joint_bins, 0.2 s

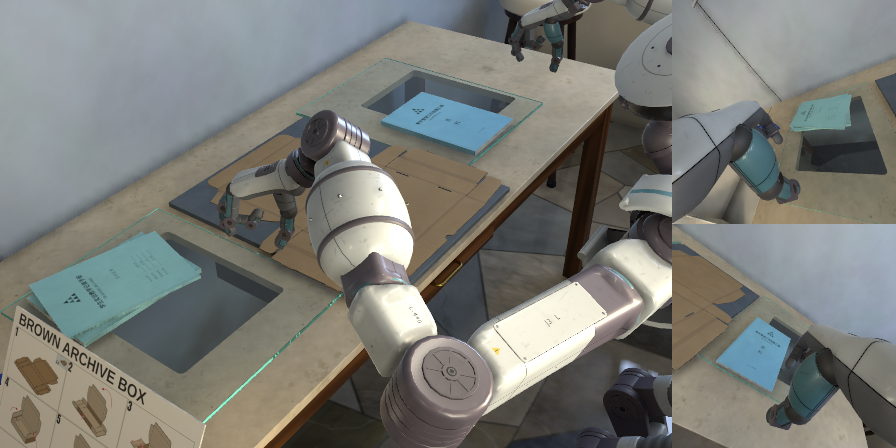R joints 42 95 9 115 84 -68 28, 646 -505 231, 0 0 -100, 100 0 0, 49, tips 21 7 153, 22 98 148, 9 55 94. L joints 149 80 -93 119 59 -87 65, 694 483 276, 14 10 -98, -86 -48 -18, 45, tips 21 -12 153, 22 -100 149, 8 -54 93. Torso joints 281. Base. Camera -128 1264 1102, 51 -63 -59, -79 -61 -4

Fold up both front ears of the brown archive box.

128 128 128 128 128 128 128 78 129 133 121 130 123 123 128 128 128 121 131 130 131 141 156 99 69 130 123 119 130 134 121 128 128 128 128 128 128 128
